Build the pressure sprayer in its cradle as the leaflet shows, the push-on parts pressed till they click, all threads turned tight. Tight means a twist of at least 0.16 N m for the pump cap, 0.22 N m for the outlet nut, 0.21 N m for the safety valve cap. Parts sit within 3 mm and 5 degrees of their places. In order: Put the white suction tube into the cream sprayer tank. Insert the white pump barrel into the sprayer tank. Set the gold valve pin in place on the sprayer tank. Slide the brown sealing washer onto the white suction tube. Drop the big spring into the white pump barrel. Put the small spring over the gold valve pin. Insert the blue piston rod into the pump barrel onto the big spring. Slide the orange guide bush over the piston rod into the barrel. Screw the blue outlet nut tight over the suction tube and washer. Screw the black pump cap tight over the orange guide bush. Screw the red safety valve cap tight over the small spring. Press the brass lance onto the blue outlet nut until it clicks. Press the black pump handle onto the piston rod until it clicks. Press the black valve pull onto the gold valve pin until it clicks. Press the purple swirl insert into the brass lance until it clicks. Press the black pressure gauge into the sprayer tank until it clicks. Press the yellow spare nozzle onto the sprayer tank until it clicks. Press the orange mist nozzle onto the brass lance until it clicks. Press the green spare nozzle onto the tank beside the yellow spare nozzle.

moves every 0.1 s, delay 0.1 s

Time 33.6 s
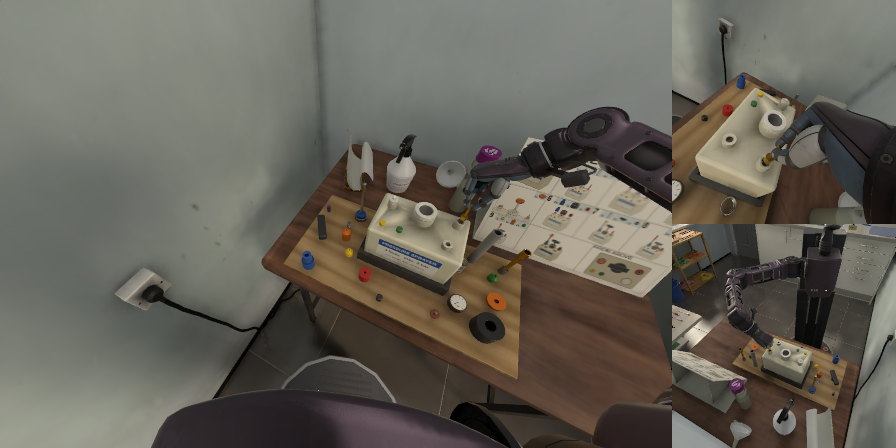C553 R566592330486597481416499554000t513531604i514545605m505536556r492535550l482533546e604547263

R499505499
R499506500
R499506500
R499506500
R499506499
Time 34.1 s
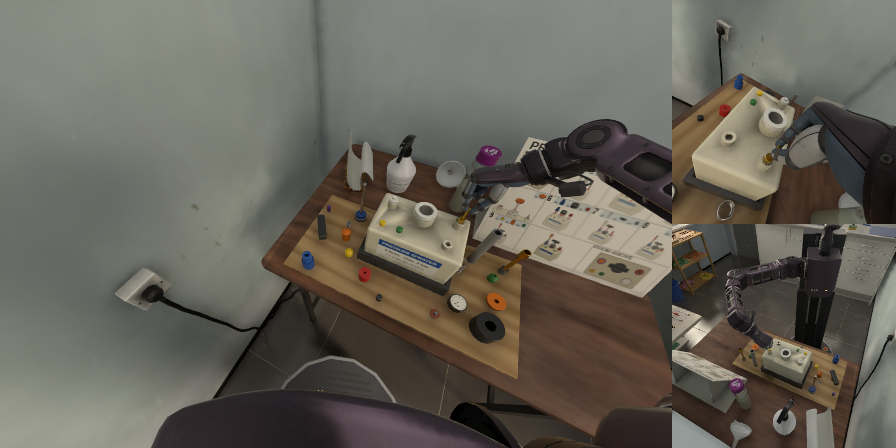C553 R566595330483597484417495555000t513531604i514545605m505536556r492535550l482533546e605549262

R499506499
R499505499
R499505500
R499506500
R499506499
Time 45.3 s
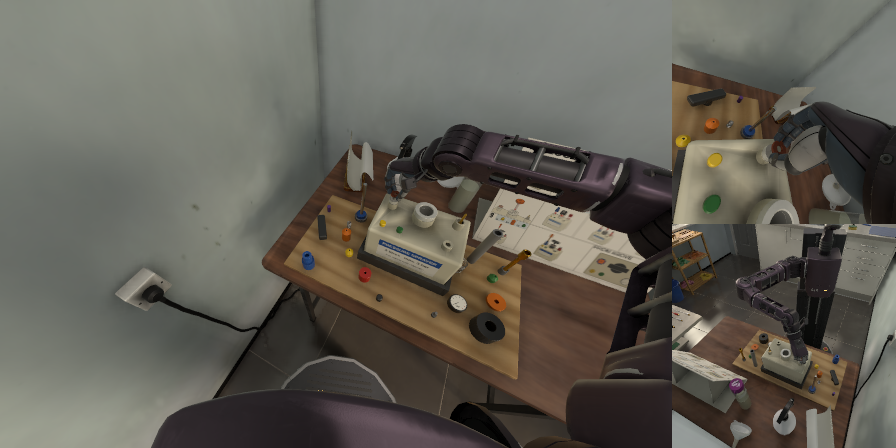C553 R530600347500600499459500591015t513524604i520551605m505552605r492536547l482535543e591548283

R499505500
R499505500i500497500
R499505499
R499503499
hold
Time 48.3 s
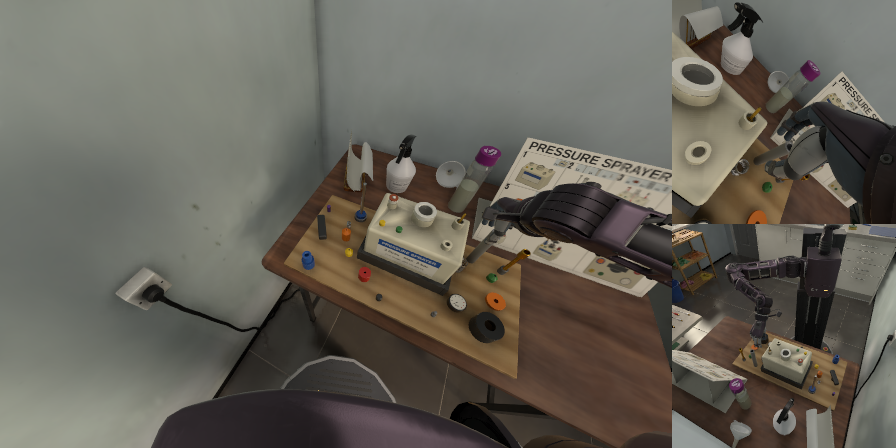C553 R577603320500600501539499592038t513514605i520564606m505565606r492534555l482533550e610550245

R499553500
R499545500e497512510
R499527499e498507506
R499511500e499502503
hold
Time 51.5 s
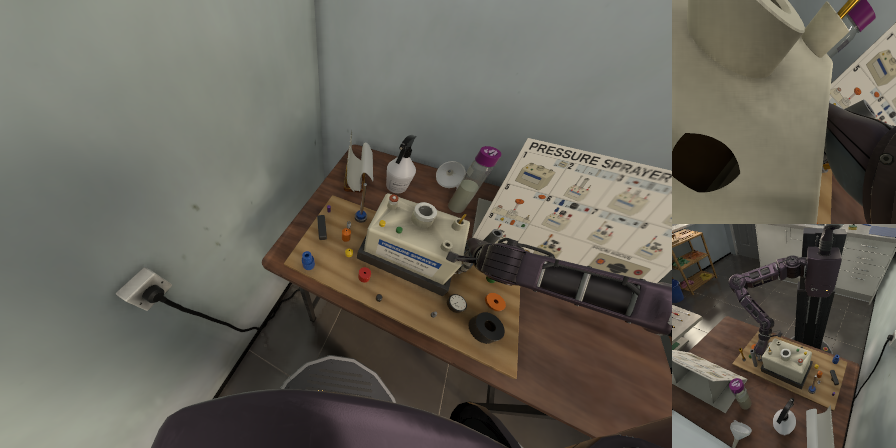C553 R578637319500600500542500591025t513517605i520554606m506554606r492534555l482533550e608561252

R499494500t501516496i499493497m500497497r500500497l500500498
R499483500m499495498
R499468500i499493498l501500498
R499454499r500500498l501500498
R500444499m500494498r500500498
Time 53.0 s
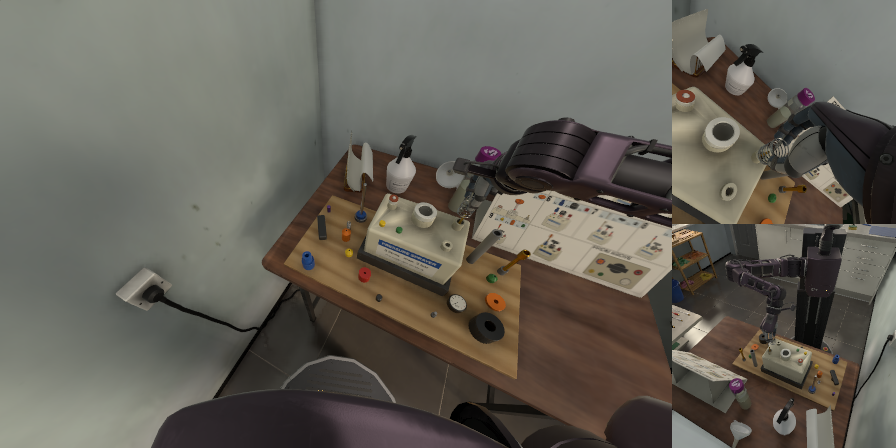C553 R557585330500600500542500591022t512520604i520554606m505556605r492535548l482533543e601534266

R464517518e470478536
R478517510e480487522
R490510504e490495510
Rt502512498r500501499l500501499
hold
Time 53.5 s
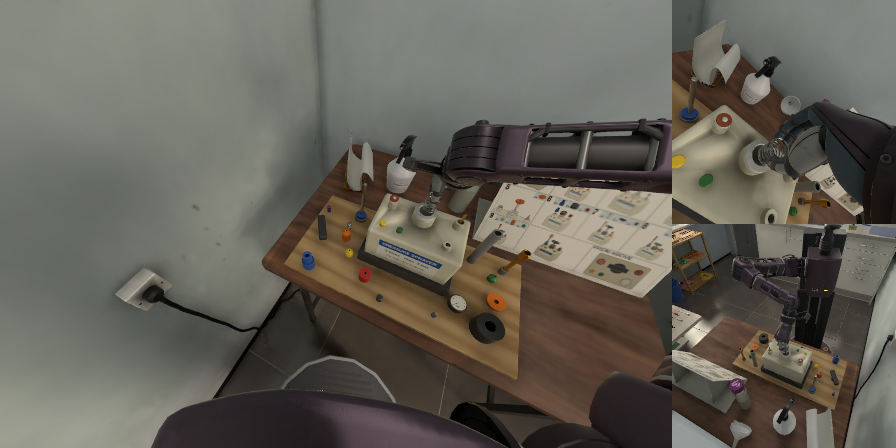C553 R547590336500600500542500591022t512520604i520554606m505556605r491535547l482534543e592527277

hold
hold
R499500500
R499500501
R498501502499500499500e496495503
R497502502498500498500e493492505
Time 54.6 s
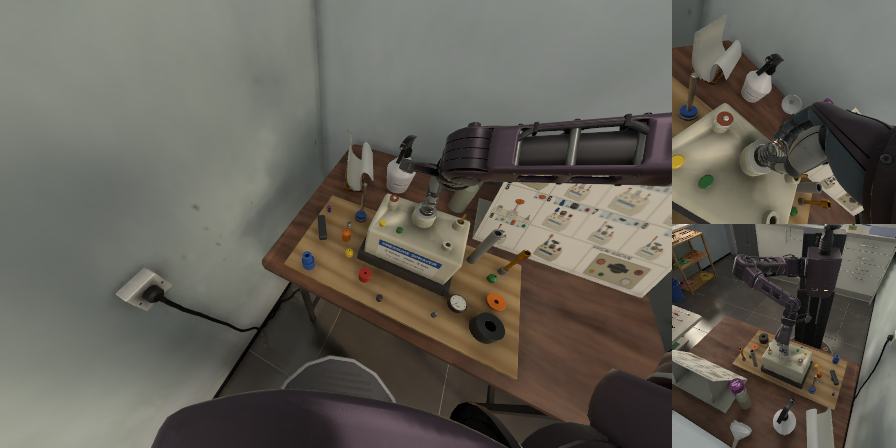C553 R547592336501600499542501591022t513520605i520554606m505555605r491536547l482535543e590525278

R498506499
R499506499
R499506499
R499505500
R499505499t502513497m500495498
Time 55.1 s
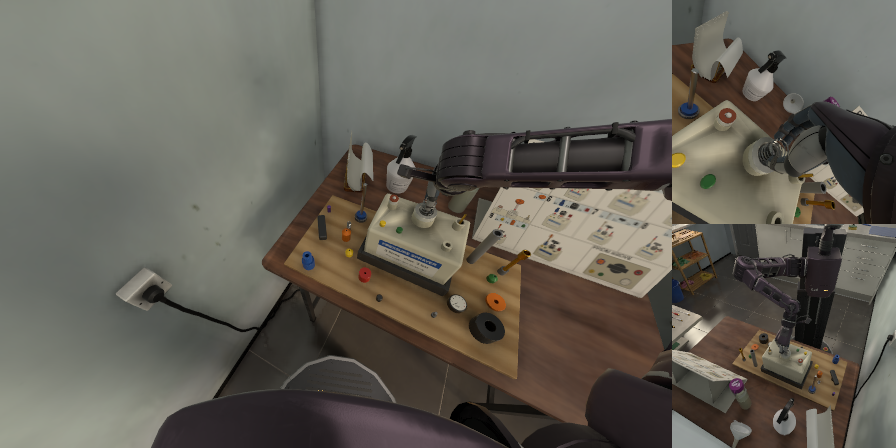C553 R547595336501600499542501591022t513520605i520554606m505555605r491536547l482535543e589527279

R499505499
R499506499
R499506500
R499505500
R499505499
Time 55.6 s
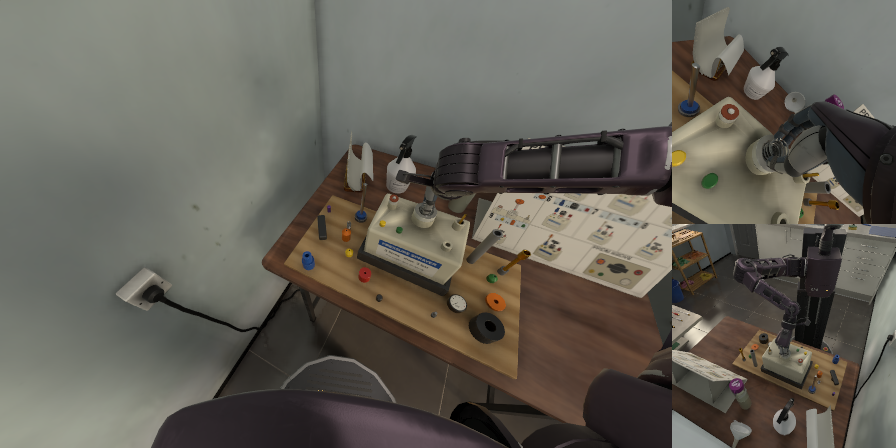C553 R547598337501600499542501591022t513520605i520554606m505555605r491536547l482535543e589528280

R499504499
hold
hold
hold
Rt500507498i499496499m500498499
Rt500501500i500499500m500499500
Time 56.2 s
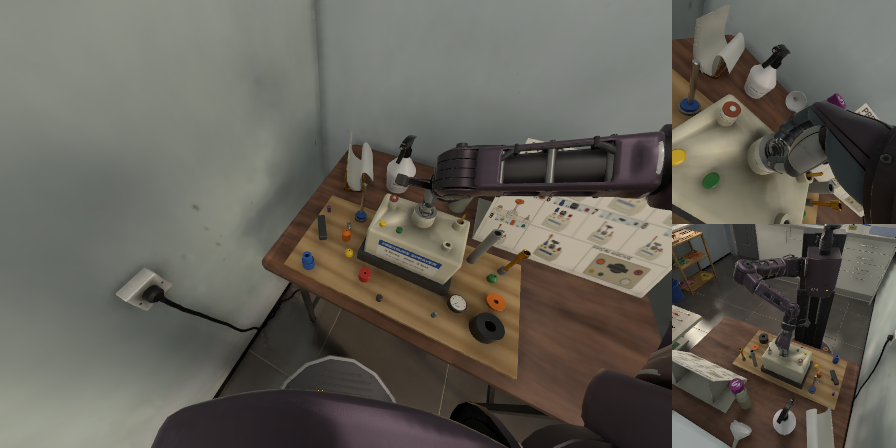C553 R547600336501600499542501591022t513519605i520554606m505555605r491536547l482535543e589529281

Rt500498500i500502500m500502500
Rt500496500i500505500m500504500
Rt500492500i500512500m500510500r500500501l500500501
R497498500t500494500i500512500r500497503l501498504
R490486503501503500500t500498500i500510499r500498505l500499503
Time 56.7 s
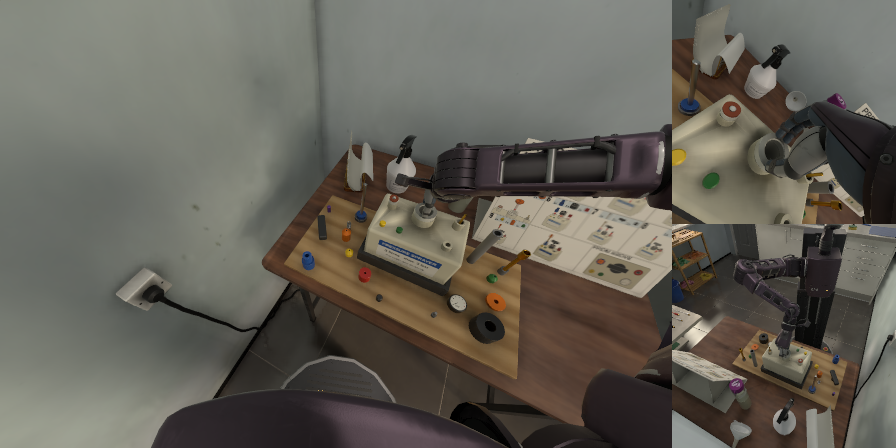C553 R547600336501600499542501591040t513512605i520564606m505564605r491535548l482534544e589529281

R480476508501507500500i500502499r500499503l501499505e479477511
R465480514500510500500t500502500i500498500r500500502l500499503e459472524
R452493519500512500500r500501503l501499503e442475534
R446507522500513500500e432485537
R446514523501513500500r500500503e430495534
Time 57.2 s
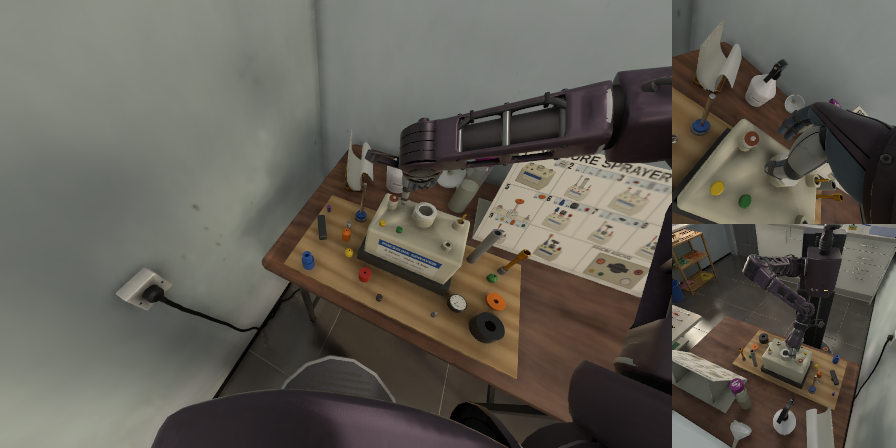C553 R530595344501600499556500583040t513513605i520565606m505566605r492535553l482533549e569520293

R448520522501513500500l500500501e435511530
R451525520501513501500e442524526
R457534517501513501500e449534522
R465544514501512501500e454540518
R475552510501511500500e467550514
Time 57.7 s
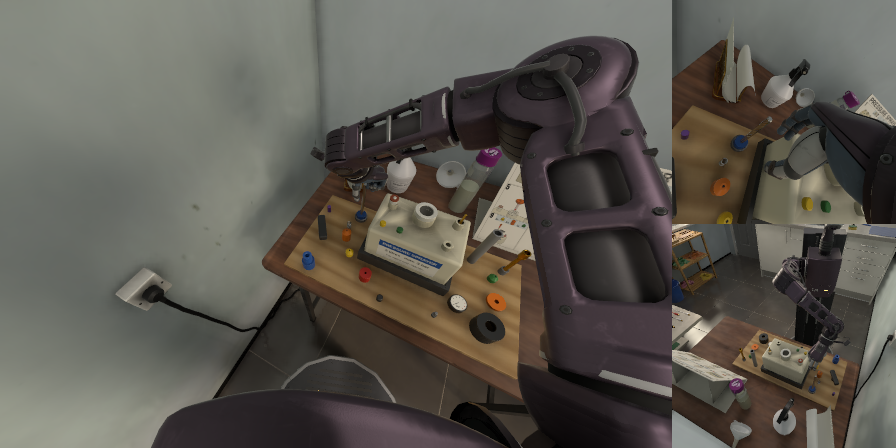C553 R509609353500600500572500569039t513513605i520565606m505566605r492534555l482533550e542531305

R484555506501510500500e479558510
R492552503501507500500
R497545501
R499527500e503533499
Re507521499
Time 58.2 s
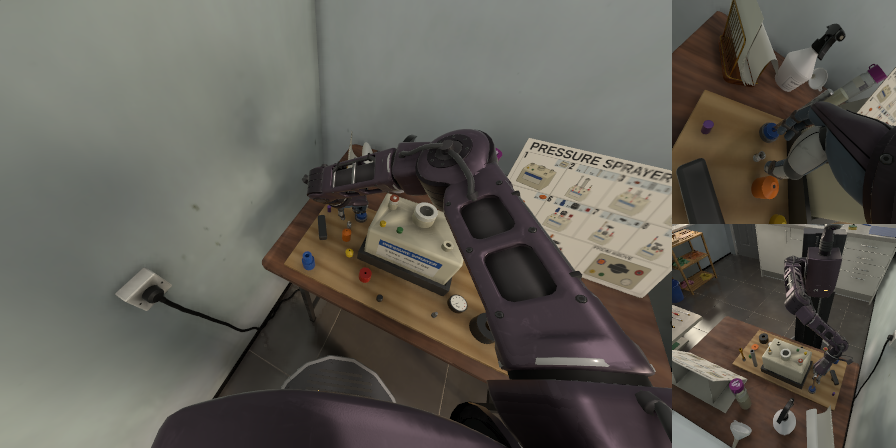C553 R504631355500600500579500561039t513513605i520565606m505566605r492534555l482533550e535553307

hold
R500499499
hold
hold
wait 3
R500505498503504502500t500505500i500494500m500495500
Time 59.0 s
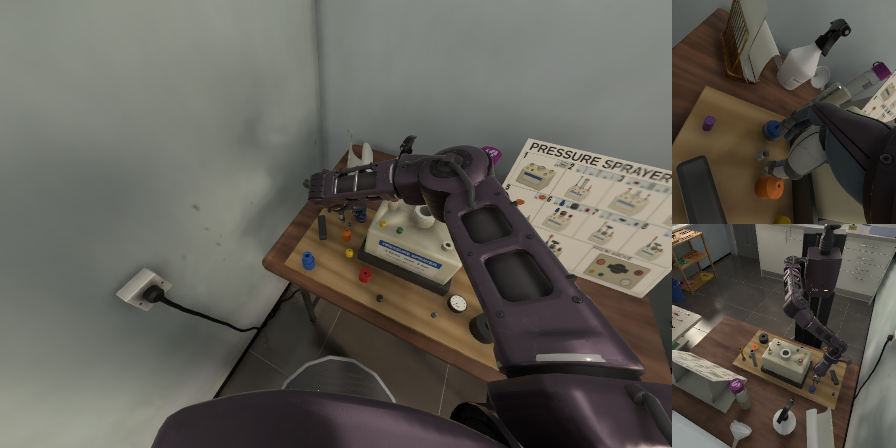C553 R505632355500600500579500562039t513513605i520565606m505566605r492534555l482533550e536556307

R500510497507508505500e500503500
R500514497508510506500t500502500i500498500m500497500
R500514498508509505500t500506499i500497499m500497499
R500516498505506503500t500502500i500499500m500498500
R500517499
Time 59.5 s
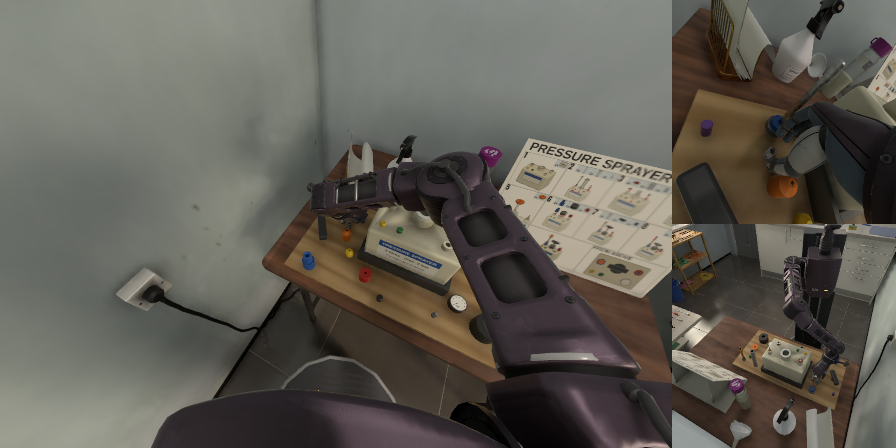C553 R505638355493599512586500551027t513520604i520559605m505560605r492534555l482533550e536559307

R499512500e499513498
R499505499
hold
hold
hold
R499499500t500506500i500494500m500495500
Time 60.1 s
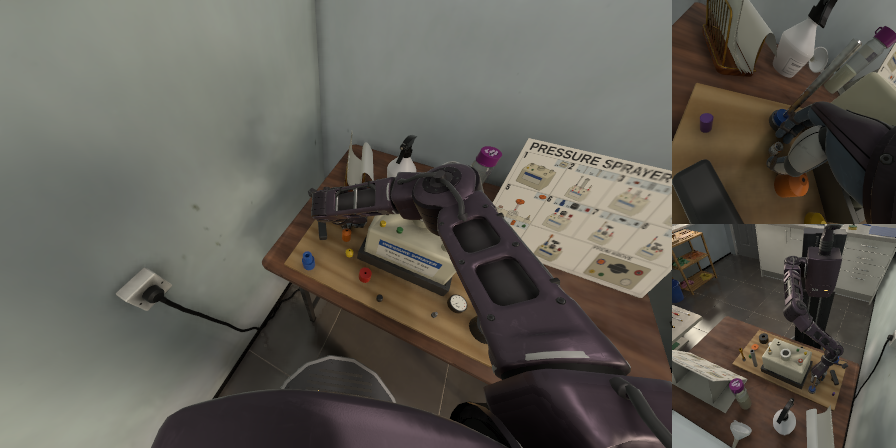C553 R505641355493599512586500550028t513519605i520559606m505559605r492534555l482533550e536562306

hold
R499499500t500506500i500494500m500495500
Rt500506500i500493500m500495500
Rt500505500i500494500m500495500
Rt500505500i500493500m500495500
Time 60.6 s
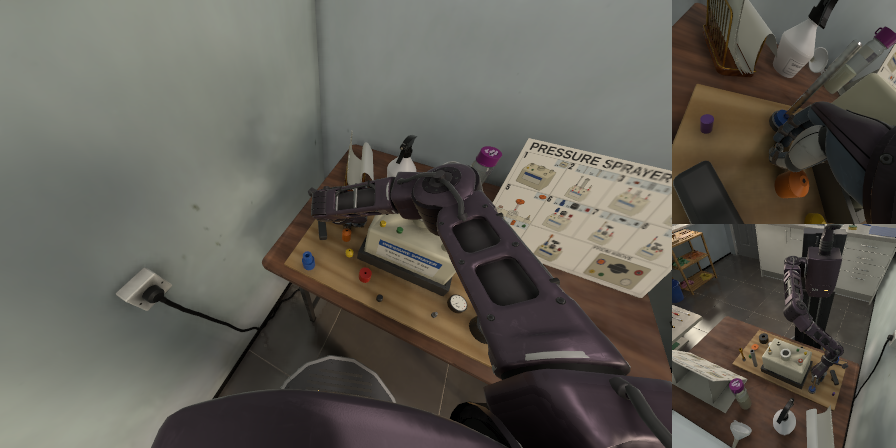C553 R505641355493599512586500550012t513527605i520551606m505552606r492534555l482533550e536562306

Rt500506500i500493500m500494500
Rt500501499m500494499
Rt500506498i499497498m500498499
Rt501511496i498496498m500497498r500500498l500500498
Rt501513496i498497498l501500498
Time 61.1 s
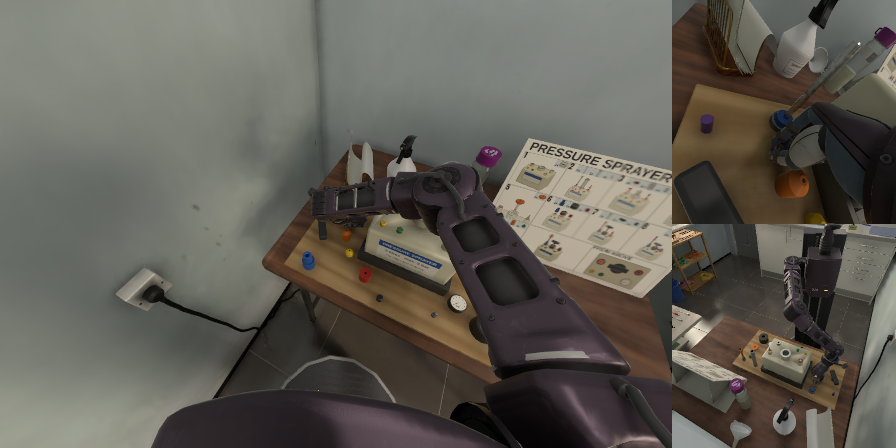C553 R505641355493599512586500550005t512528605i520544606m506548606r492534555l482533550e536562306

R500498500i499498498r500500498
R500489500t502511497i499498498m499497498r500500498l501501498
R499478499500499500500i500498498r500500498e502479503
R499463499e504463503
R499452499i500498498r500500498l500500498
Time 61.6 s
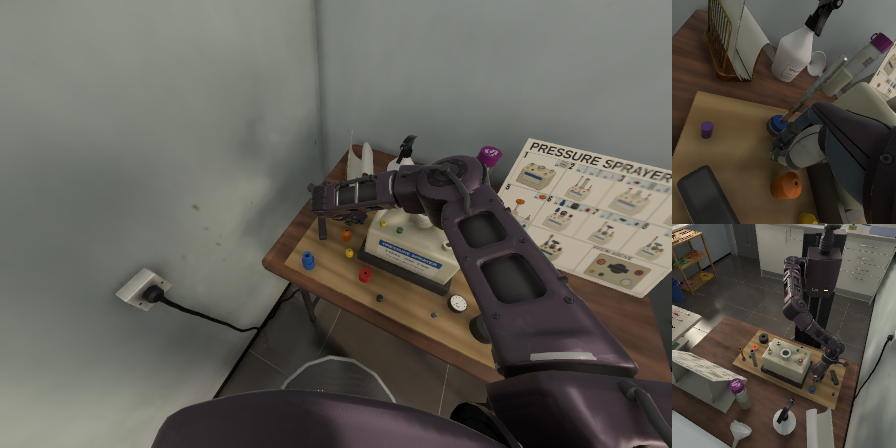C553 R504633355493599512586500551004t512529605i520544606m505549605r492534551l483534547e537555307

R500445500e500446499
R501443499e498443496
R504441497500498500500t503511496i499498498r500500498l500500498e502441492
R510443494500496500500e513447488
R523451490500494500500e526453485
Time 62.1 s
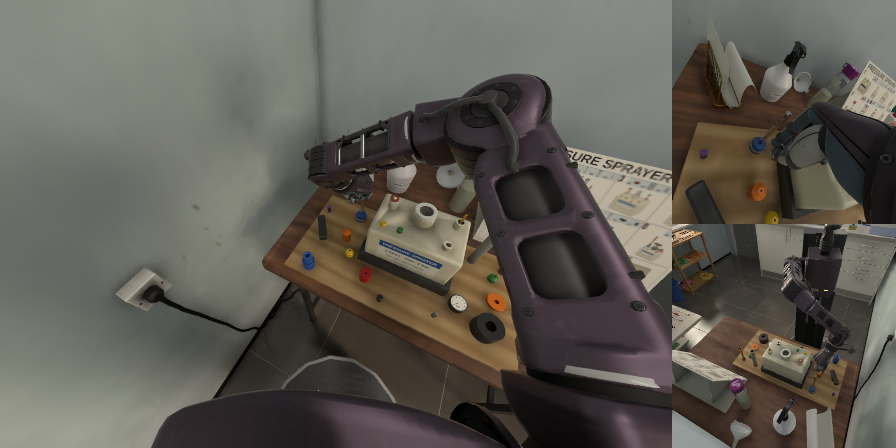C553 R506609355493599512585500553004t512530605i520544606m505549605r492534549l482533544e538534306

R533458486499494500500e537461482
R543466482499494500500t503509498i499499499r500501499l500501499e547467478
R547474480500494500500t503510497i499498498e550475475
R550481479500494500500i499498498e551481473
R550484478500494499500i499498498r499501499l500501500e552486470
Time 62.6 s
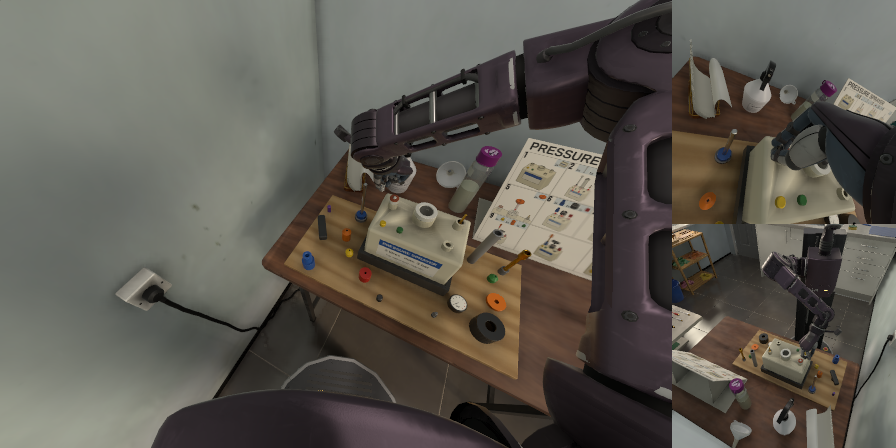C553 R524592348491599512579500561005t512529605i520544606m505549605r492535548l482534543e555516296

R551486478499494499500i499498498
R551487478499494500500
R552488478500494500500
R551489478500494500500
R550495478500494499500e551517453
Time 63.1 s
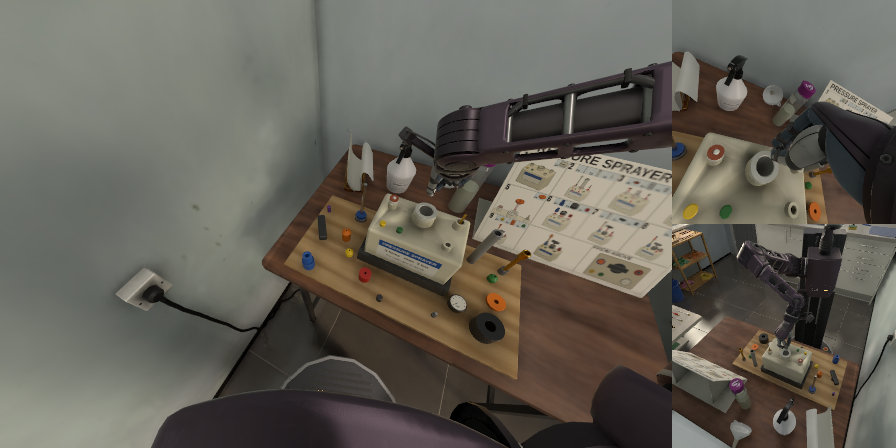C553 R551585336490599510572500569005t512529605i519544606m505549605r491536547l481535543e586513275

R548503479500494499500e548527454
R536514484500495499500e537533467
R522521490500496500500e523530481
R508517496e511520493
R502508499t503508498i500499499m500498500e504510498
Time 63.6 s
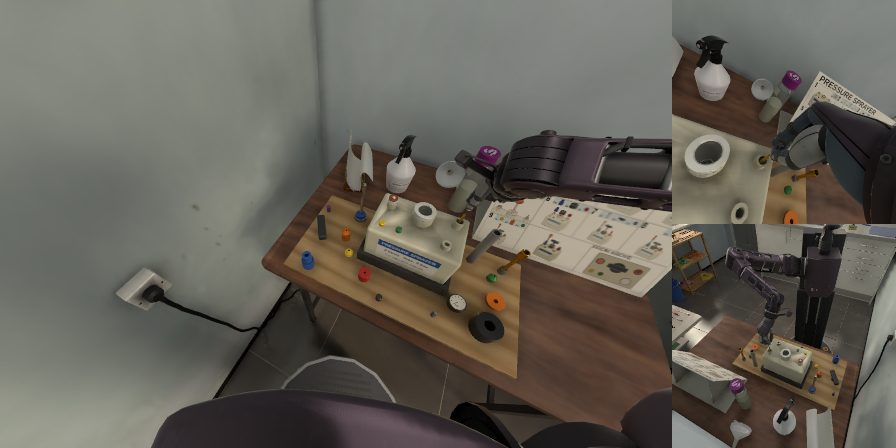C553 R567591330489599509566500575005t512529605i519544606m505549605r491536547l481535543e601525261

Ri500499499r500500501l501500501
Ri500499498l501499501
Rm501498499r500500502
R498501500
R497502501
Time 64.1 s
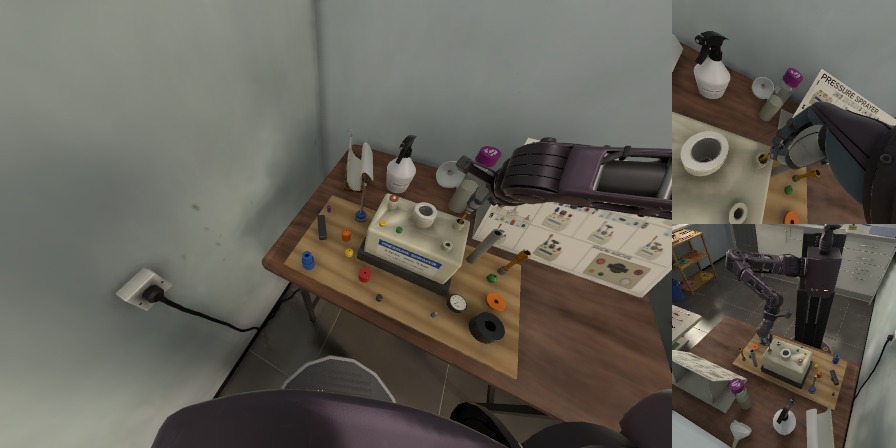C553 R567591330489599509566500575005t514530605i520547605m505549606r491535549l482534544e601526261

R497504501t501507498i499495498m500497498l500500501
R498505501
R499506500
R499506499t500507498m500496499
R499506499r500500499l500500499e502508501
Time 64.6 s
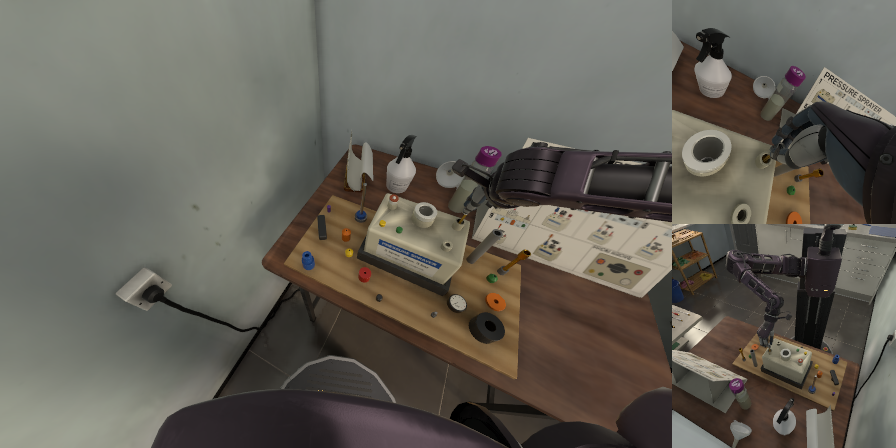C553 R566594330489599510566500575005t514530605i521546605m506549605r491536549l482534545e601527263

R499506499e503510500
R499506500t501508498m499496498e503510500
R500506500
R499506500t501508497
R499506500m500496498l501501500
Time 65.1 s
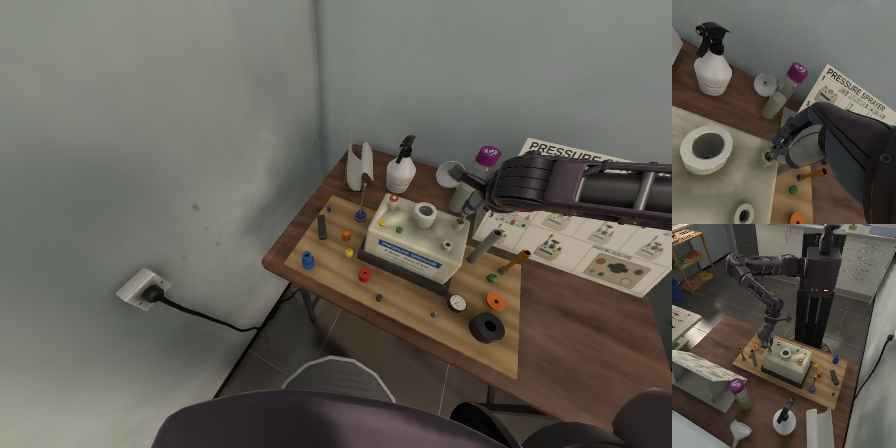C553 R567596330489599510566500575005t513531605i521546605m505549605r491535548l481534544e602530263

R498506500t501508497r500501499
R499506500i498495498l500501499
R499506500t500509497
R499506499r500500499
R499506499
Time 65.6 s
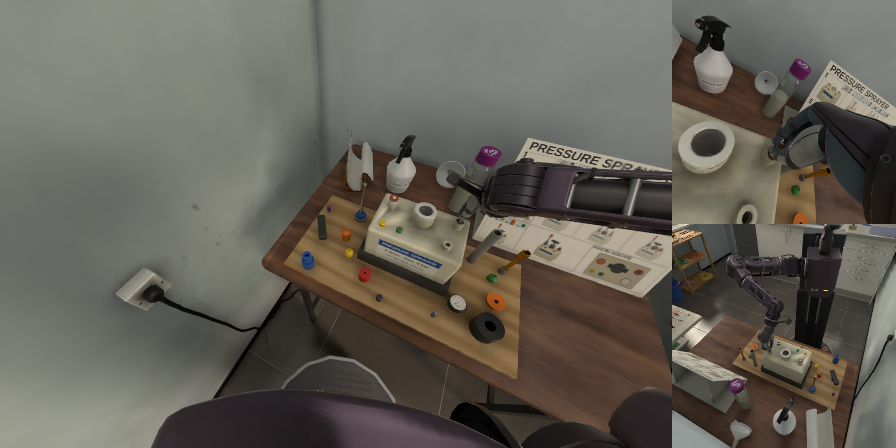C553 R567600330489599509566500575004t513531604i520546605m505549605r491536547l481535543e602532264

R499506499
R499506500
hold
hold
hold
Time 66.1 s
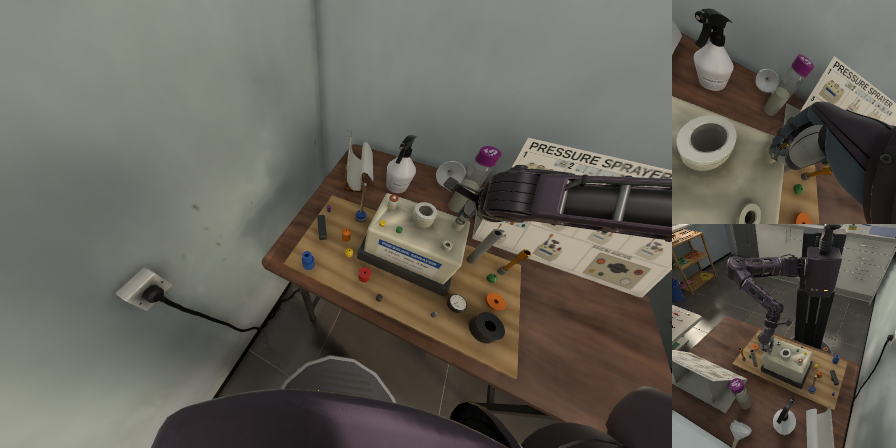C553 R567602330489599509566500575004t513531604i520546605m505549605r491536547l481535543e602533265

hold
R499500500
hold
R498500501
hold
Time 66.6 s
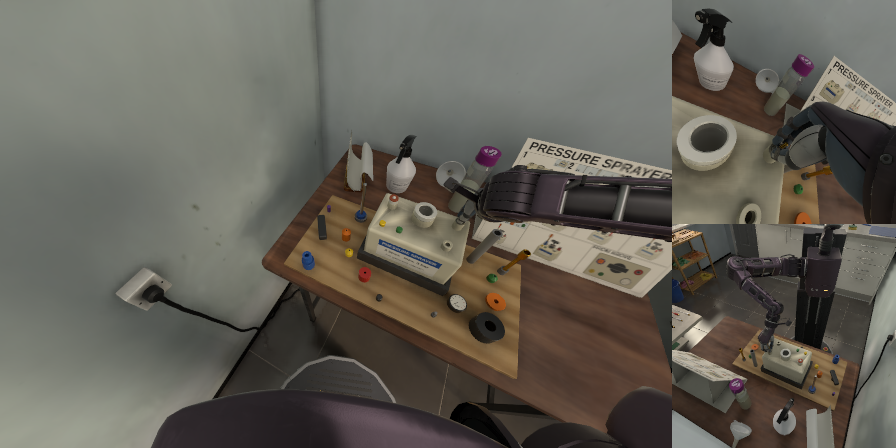C553 R566602330489599509566500575004t513531604i520546605m505549605r491536547l481535543e601533265

hold
hold
Rt501508498i499496499
Rt500503499i500498499m500498499
Rt500499500i500501500m500501500
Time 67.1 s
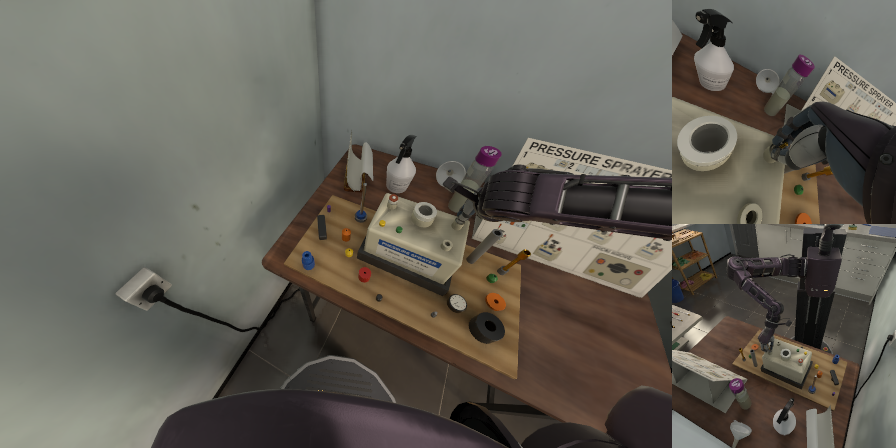C553 R566602330489599509566500575005t513531604i520546605m505549605r491536547l481535543e601533265

Rt500498500i500503500m500503500
Rt500496500i500505500m500505500
R499497499t500491500i500511500m500509500r500500501l500500501
R497482500t500492500i500509500m500506500r500500503l501498504
R495467502500499499500t500495500r500499503l500499503
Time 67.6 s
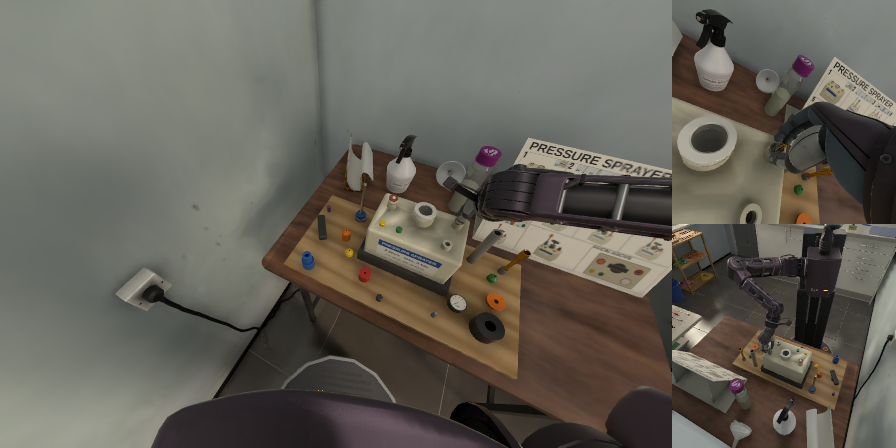C553 R566602330489599509566500575019t512524605i520555605m505557605r491536548l481535543e601533265

R495471502r500498505l501498504
Rr500499503l500500503
R499498499499500500500r500500503
Rr500500502l500500501
Rl500500501
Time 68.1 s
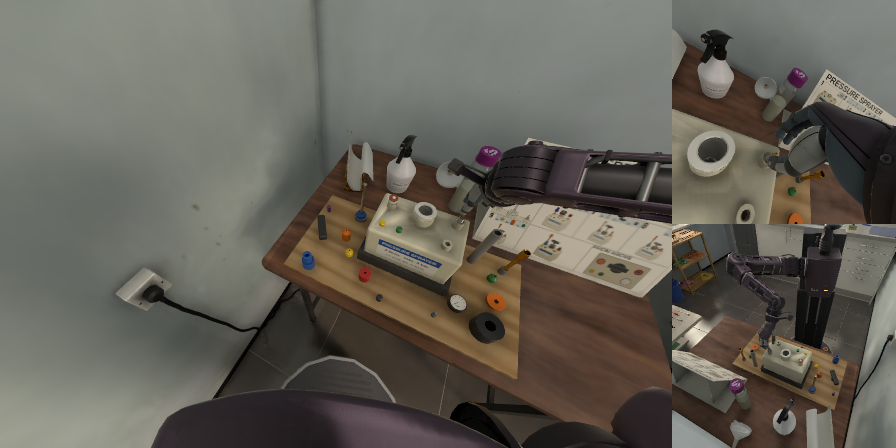C553 R565593331490599509566500576025t512521605i520558605m505558605r491535554l481534548e601529264

Rr500500501
Rt500499500i500501500m500499500r500500501
R499500500t500493501i499509502m500494497
Rt500482501i496520501m499482481
Rt500474500i496526499m500481469
Rt501476498i495521497m502488466r500499501
Ri496512497
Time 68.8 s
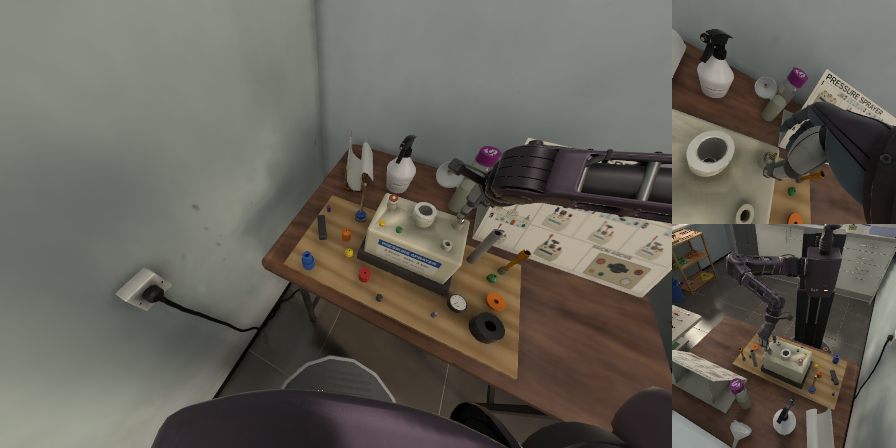C553 R565593331490599509566500576048t512500606i517582606m505539580r491534555l481534549e601529264

Rt500493498m500498491
Rm500499495l501499501
hold
hold
R484499510500497499500t500515501i499485501e488491516
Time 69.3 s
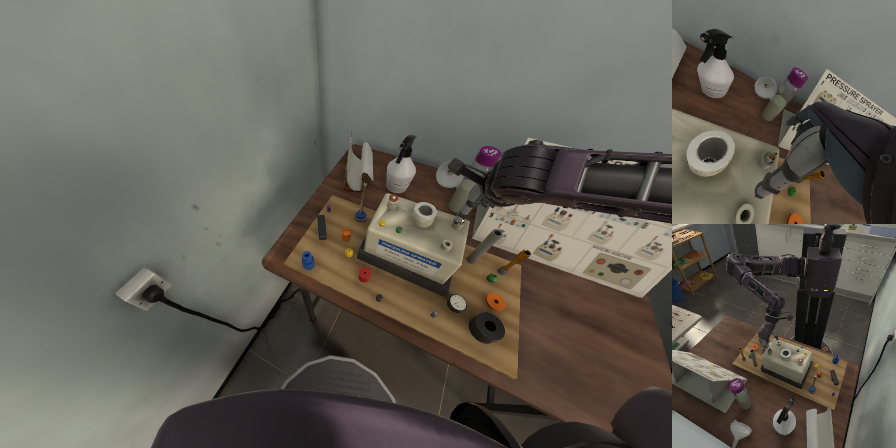C553 R565593331490599509566500576061t513489603i513589604m505537563r492533556l482533550e601529264

R467499521499495498500t500517501i499484501
R453499530498492497500t500515501i500486501
R449500532498492497500t500513500i500488500
R449499533499491497500t500514500i500487500
R449499532499491497500t500513500i500488500e456496539
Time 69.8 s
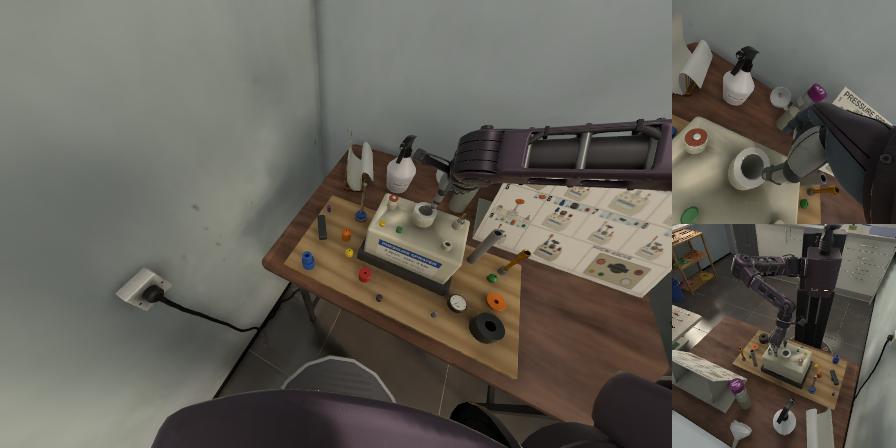C553 R551593341492600506559500581033t513508605i513571605m505537563r492533556l482533550e590525278

R448499532499491497500t500502500i500498500m500500499r500500499e454498536
R448500532498491497500t500506499i501494499m500500498r500500498l500500498e453500532
R447500533498491497500t500499500i500498500m499500500r500500499l500501500e452504529
R450502531499491497500t500504499i500494499m500500499l500500499e454508525
R460511525499492498500t500501500i500499500m500500501r500500501l500500501e462513520
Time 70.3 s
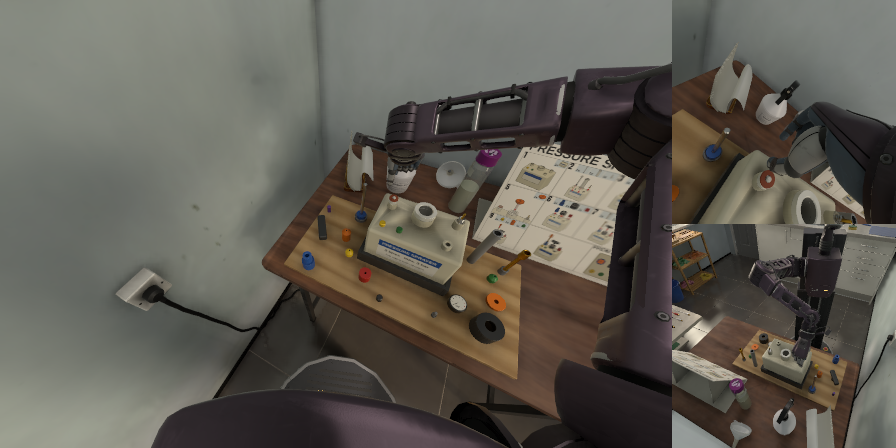C553 R524594358498600501545500589016t513519604i513559605m505537562r492533555l482533549e563526298

R472519517500493498500t500504500i500497500
R485517509t500498500i500502500
Rt500503500i500496500r500501499
Rt500499500i500501500r500501500
R500499499500500500500
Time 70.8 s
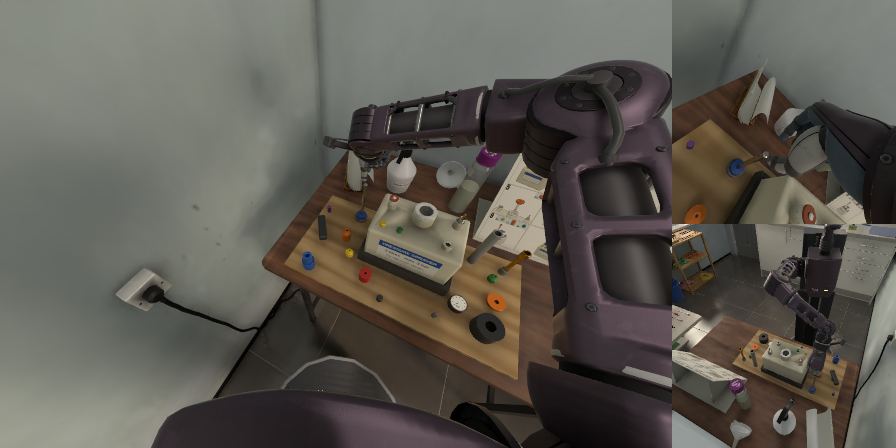C553 R514599364500600500538500593013t513521604i513556605m505537562r492534555l482533550e555530302

hold
hold
hold
R500511498
R500522498
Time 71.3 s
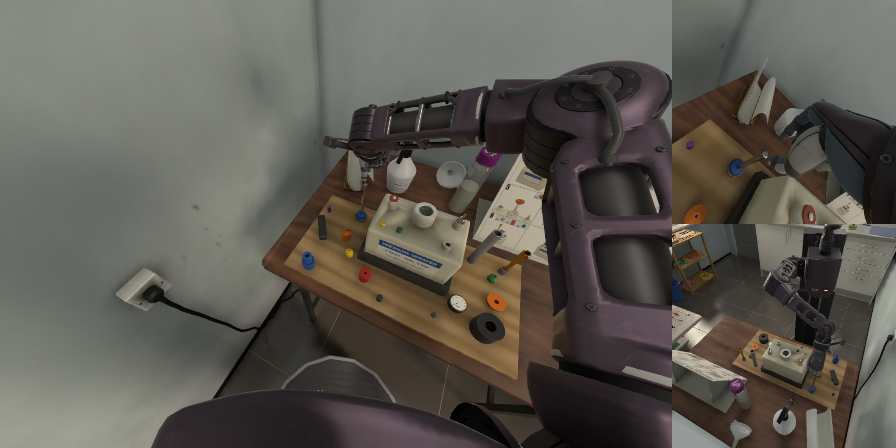C553 R514600365500600500538500593014t513520604i513558605m505537562r492534555l482533550e555531302

R500529498
R499525499e501522504
R499516499e501517503
R499506499e501511502
hold
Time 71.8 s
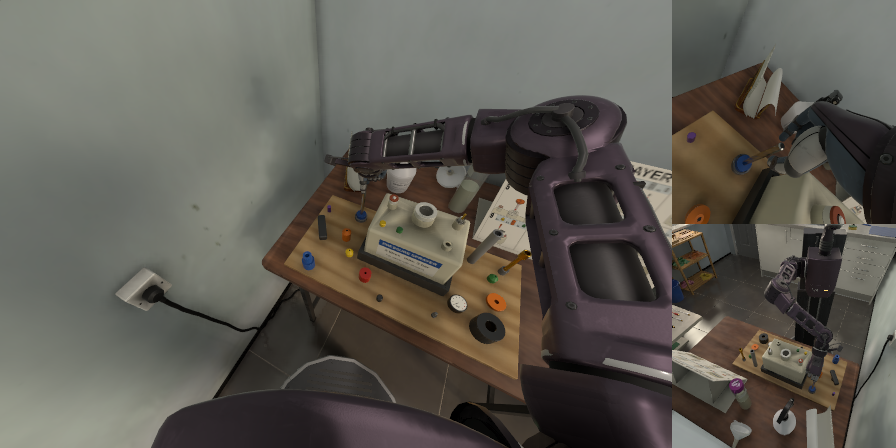C553 R515610364500600500538500593014t513520604i513558605m505537562r492534555l482533550e556539304

hold
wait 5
R499499498500500499500t500504500i500496500
hold
R498498499t500504500
Rt500504500i500496500
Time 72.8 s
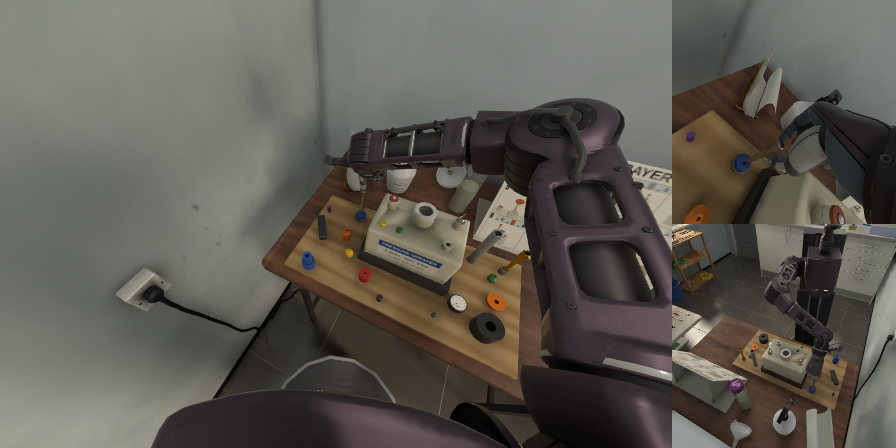C553 R515610364501600500538500593010t513523604i513555605m505537562r492534555l482533550e556539304

Ri500496500
R499500499t500503500i500496500
Rt500503500i500496500
Rt500503500i500496500
Rt499504500i500496500
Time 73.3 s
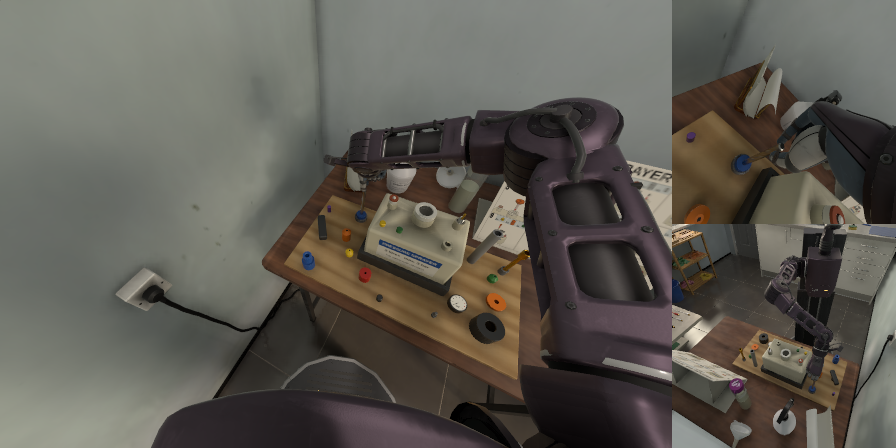C553 R514610364501600500538500593003t513528604i513550605m505537562r492534555l482533550e555539304

Rt499500500i500499500
Rt500504498i501495498m500500499r500500499l500500499
R499498499t501507498i501493497m500500497r500500497l501500498
R499490499
R499480499t501508498i501494498m500500497l501500498
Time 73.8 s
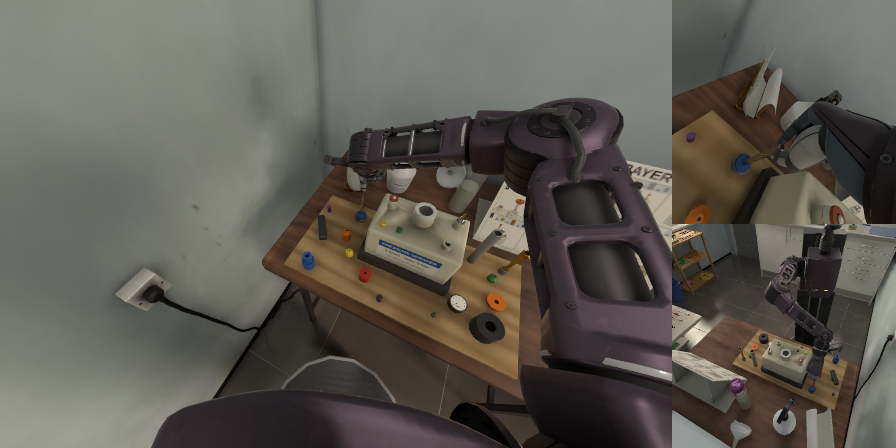C553 R514610364501600500538500593001t512529604i513547605m505537561r492534554l482533549e555539304

R499469499m500500497r500500498l500500498
R499462499t501507498r500500498l500500498
R499457499i501493498m500500497r500500498l500500498
R499456499e502476493
R499456498m500500498r500500498l500501498e499470491
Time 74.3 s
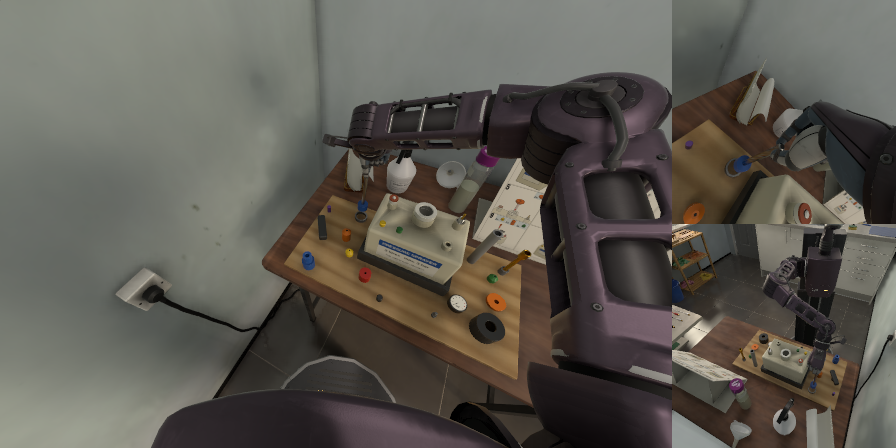C553 R514594364500600500538500593000t513529604i513548605m505537556r492534551l482533546e557529301

R501456497500501500500e497466489
R505457494e501468487
R509459490500502500500e505469484
R515462485500502500500m500500499r500501499e510469481
R520466481500502500500e516473479
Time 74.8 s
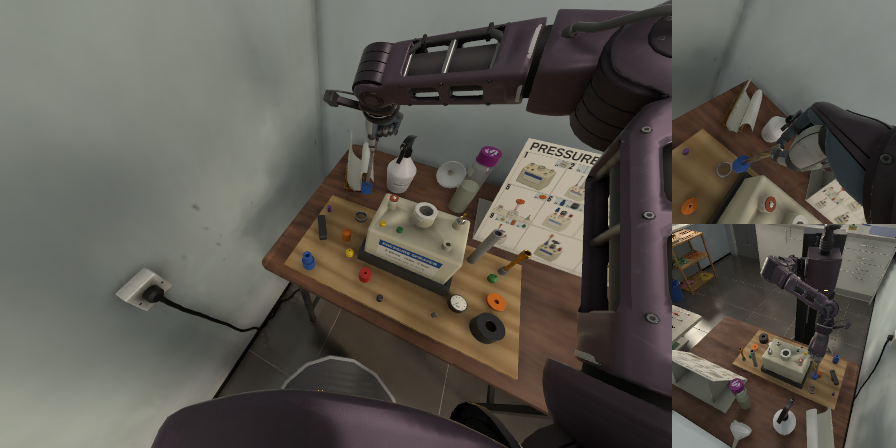C553 R516575362500600500539500592000t513529604i513548605m505537555r492534549l482534544e558517296

R524471477500502500500e521477476
R526476475499502500500e521477474
R528480474499503499500e522480472
R528482474e525485473
R529486473500502500500e528492472
